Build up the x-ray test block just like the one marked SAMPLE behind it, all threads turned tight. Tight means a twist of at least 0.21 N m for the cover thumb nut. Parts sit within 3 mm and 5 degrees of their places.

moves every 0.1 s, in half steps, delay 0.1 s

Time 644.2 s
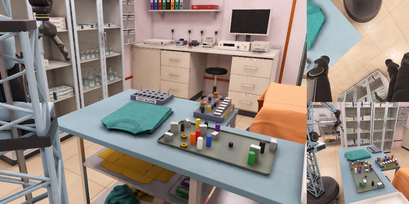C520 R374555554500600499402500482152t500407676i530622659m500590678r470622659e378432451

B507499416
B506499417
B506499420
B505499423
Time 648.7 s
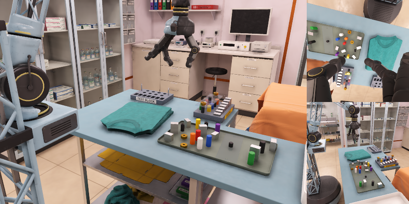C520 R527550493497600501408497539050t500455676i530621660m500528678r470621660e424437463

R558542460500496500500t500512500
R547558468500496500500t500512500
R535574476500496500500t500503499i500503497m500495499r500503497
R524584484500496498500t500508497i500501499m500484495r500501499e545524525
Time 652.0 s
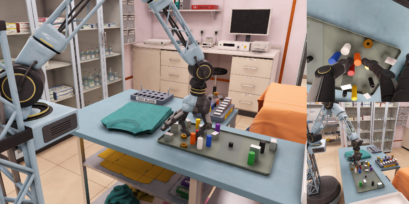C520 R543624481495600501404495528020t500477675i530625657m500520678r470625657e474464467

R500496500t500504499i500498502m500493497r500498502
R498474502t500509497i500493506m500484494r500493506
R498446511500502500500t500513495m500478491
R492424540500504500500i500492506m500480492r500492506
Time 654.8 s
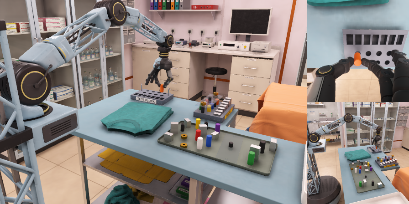C520 R516612626496600501415496553016t500478675i530597676m500518677r470597676e453503537

hold
R500500500
hold
hold
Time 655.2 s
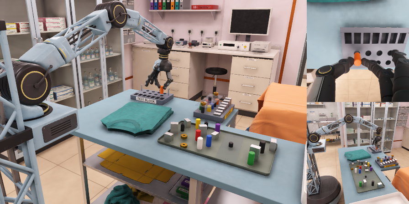C520 R515614627496600502415496553016t500478675i530597676m500518677r470597676e453505538

hold
hold
R502498498
hold
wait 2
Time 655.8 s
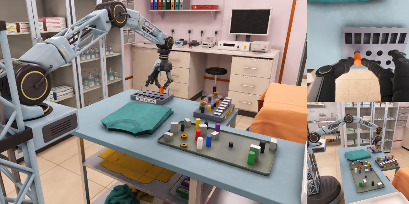C520 R516614627496600502415495553016t500478675i530597676m500518677r470597676e453505537

R498510500499500496500
R496518499501500494500
R494520499
R498518500e491506508
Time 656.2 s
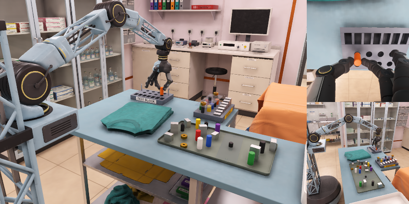C520 R515616627499600503415497553016t500478675i530597676m500518677r470597676e452505538

R502526500
R500532500
R500522500
hold
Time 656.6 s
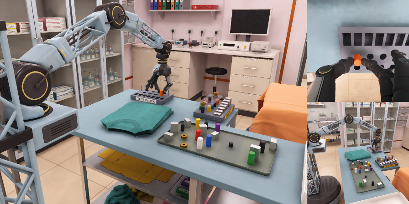C520 R515621627499600503415498553016t500478675i530597676m500518677r470597676e451507539

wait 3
Rt500507498m500490497
Rt500499500m500499500
Rm500501500
Rt500499500
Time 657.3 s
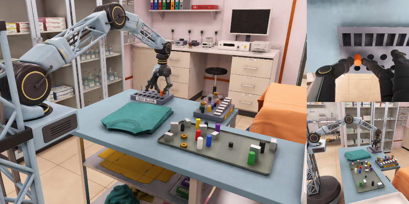C520 R515622627499600503415498553018t500477675i530597676m500519678r470597676e451507539

hold
Rt500499500m500501500
Rt500497500m500502500
Rm500503500
Ri500502499r500502499
Ri500514492m500502500r500514492
R500484500i500520487m500502500r500517490
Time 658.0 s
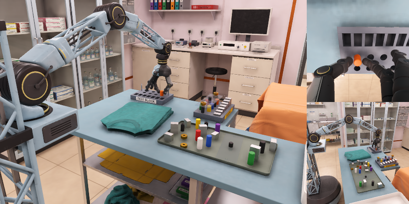C520 R515622627499600503415498553025t500474675i530601674m500523678r470601674e451507539

R500458500i500519487r500516490
R512434484t500499500i500513490m500502500r500512491
R531422454i500509493r500509493
R556436420500498500500
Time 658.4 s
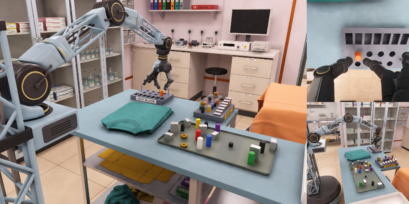C520 R516613625499600503415498553028t500474676i530620661m500525678r470618663e451503538

R570462399t500499500i500503497r500505496
R579490388498498502500i500501499r500505496
R580500385498498502500e538468449
R582500383
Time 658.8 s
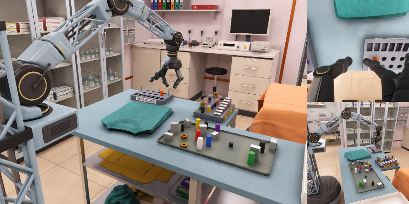C520 R531606605498600503414497552029t500473676i530624657m500525678r470623659e457492527

R580498383500498500500r500502498
R580500383
R582500383498498500500
R580500383498498500500r500503497
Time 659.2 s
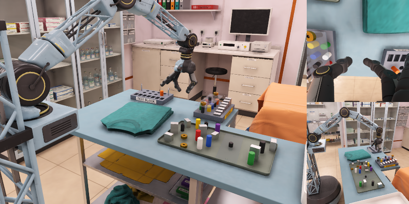C520 R547606581498600503414497550029t500473676i530625657m500525678r470622659e465486516

R580502383498498500500e540496451
R582500383500498500500e538498451
R582498385
R582498385500498500500
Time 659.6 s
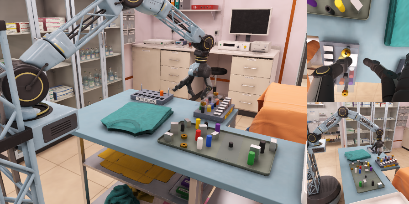C520 R563606558497600503413496549029t500473676i530625657m500525678r470622659e474485505

R580500383498498500500
R580500383498498500500
R580500383
R582500383500498498500
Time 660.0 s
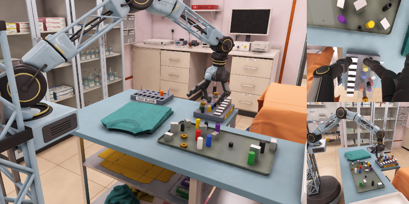C520 R580606534497600502412496548029t500473676i530625657m500525678r470622659e483487493

R580500383e544526450
R580500385500498500500
R580500383
R582500383500498500500
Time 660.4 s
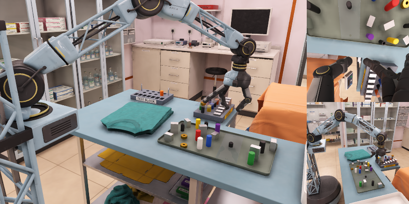C520 R596606511496600502411496546029t500473676i530625657m500525678r470622659e493493482

R582500383
R580500385498498498500
R582502383498498498500
R575508390500498500500
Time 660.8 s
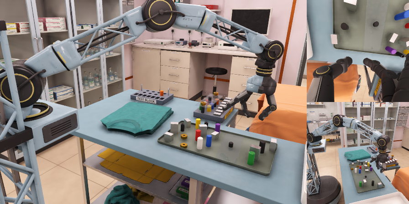C520 R612606487496600502411496545029t500473676i530625657m500525678r470622659e503504469

R567522402500498500500
R549536431
R525542465
R509536492
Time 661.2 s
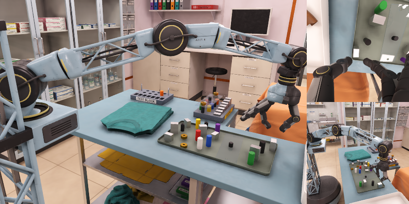C520 R624611469495600502410495544029t500472676i530625657m500525678r470622659e513522457

hold
R500504502
hold
R498500500
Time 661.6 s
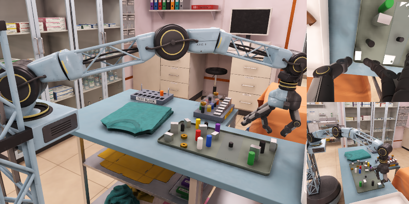C520 R625615469496600502410496544029t500472676i530625657m500525678r470622659e514526457

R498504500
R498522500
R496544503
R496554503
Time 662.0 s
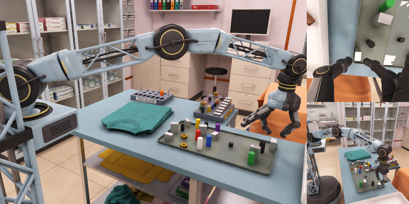C520 R624617469496600502410496544029t500472676i530625657m500525678r470622659e514526457

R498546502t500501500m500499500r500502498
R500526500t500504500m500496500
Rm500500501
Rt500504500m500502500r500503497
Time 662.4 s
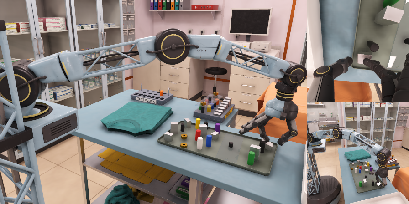C520 R624625469496600502410496544026t500474676i530625657m500524678r470621660e514529457

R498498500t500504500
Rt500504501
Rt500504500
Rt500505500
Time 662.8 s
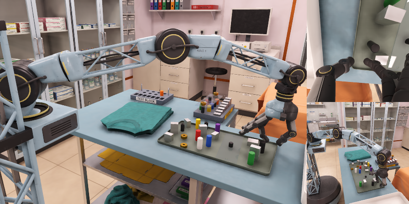C520 R624626469496600502410496544024t500479676i530625657m500526678r470621661e514529457

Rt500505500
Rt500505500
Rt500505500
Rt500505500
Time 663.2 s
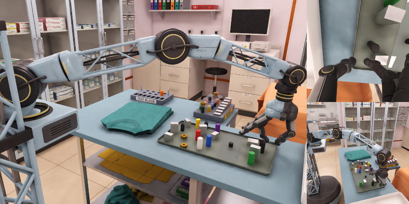C520 R624626469496600502410496544018t500485676i530625657m500526678r470621661e514529457

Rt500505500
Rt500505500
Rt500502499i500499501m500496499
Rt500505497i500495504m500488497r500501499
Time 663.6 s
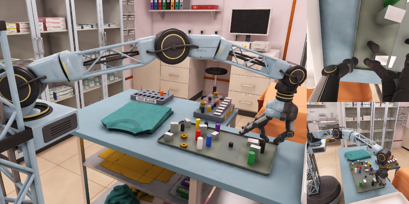C520 R624626469496600502410496544013t500489676i530625657m500526678r470621661e514529457

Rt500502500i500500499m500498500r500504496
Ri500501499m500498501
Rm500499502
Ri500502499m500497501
